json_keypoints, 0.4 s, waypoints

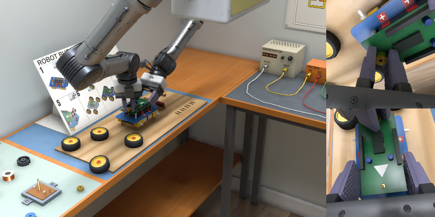R 341 -51 941, 0 82 -57, 100 0 0, 63. L 340 40 946, 0 0 -100, -70 -71 0, 16. Base. Camera -602 1199 1672, 51 -74 -44, -83 -56 -1
{"right": {"points": [340.6, -149.9, 1009.4, 299.0, -51.4, 940.9, 382.2, -51.5, 940.8]}, "left": {"points": [339.9, 39.9, 1065.9, 327.2, 26.9, 945.9, 352.7, 52.9, 945.9]}, "base": [0.0, 0.0, 0.000]}

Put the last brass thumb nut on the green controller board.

{"right": {"points": [341.3, -149.9, 1009.5, 292.6, -51.8, 940.9, 388.8, -51.2, 940.8]}, "left": {"points": [339.9, 39.5, 1065.9, 322.8, 22.4, 945.9, 356.9, 56.9, 946.0]}}
